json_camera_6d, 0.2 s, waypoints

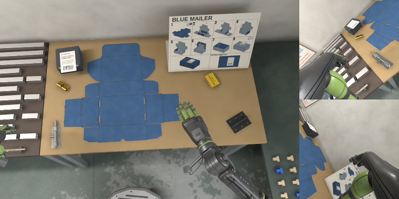R 149 76 1087, -4 -38 92, -57 -75 -34, 96, tips 15 -12 123, 21 106 124, 4 106 125, -13 107 122, -28 104 102. L -565 180 1096, 0 35 94, -8 93 -35, 96, tips 15 12 123, 21 -106 124, 4 -106 125, -13 -107 122, -28 -104 102. Base. Camera 1290, 0 -35 -94
{"right": {"position": [0.149, 0.076, 1.087], "rotation": [-0.818, 0.544, 0.186, -0.573, -0.747, -0.337], "gripper": 0.096, "thumb": [0.015, -0.012, 0.123], "index": [0.021, 0.106, 0.124], "middle": [0.004, 0.106, 0.125], "ring": [-0.013, 0.107, 0.122], "little": [-0.028, 0.104, 0.102]}, "left": {"position": [-0.565, 0.180, 1.096], "rotation": [0.997, 0.076, -0.032, -0.082, 0.933, -0.349], "gripper": 0.096, "thumb": [0.015, 0.012, 0.123], "index": [0.021, -0.106, 0.124], "middle": [0.004, -0.106, 0.125], "ring": [-0.013, -0.107, 0.122], "little": [-0.028, -0.104, 0.102]}, "base": [0.000, 0.000, 0.000]}

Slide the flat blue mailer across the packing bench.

{"right": {"position": [0.161, 0.111, 1.104], "rotation": [-0.881, 0.472, 0.032, -0.469, -0.862, -0.194], "gripper": 0.096, "thumb": [0.015, -0.012, 0.123], "index": [0.021, 0.106, 0.124], "middle": [0.004, 0.106, 0.125], "ring": [-0.013, 0.107, 0.122], "little": [-0.028, 0.104, 0.102]}, "left": {"position": [-0.565, 0.180, 1.096], "rotation": [0.997, 0.076, -0.032, -0.083, 0.933, -0.350], "gripper": 0.096, "thumb": [0.015, 0.012, 0.123], "index": [0.021, -0.106, 0.124], "middle": [0.004, -0.106, 0.125], "ring": [-0.013, -0.107, 0.122], "little": [-0.028, -0.104, 0.102]}, "base": [0.000, 0.000, 0.000]}
